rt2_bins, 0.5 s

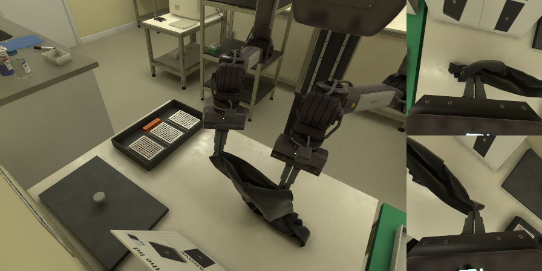R 496 -114 186, 24 6 -97, 67 -73 12, 3. L 498 92 186, 24 0 -97, 11 -99 3, 3. Base. Camera 902 143 671, -58 -45 -67, -62 79 0

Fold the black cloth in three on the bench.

0 159 129 187 165 96 42 245 159 135 188 134 85 115 243 128 128 128
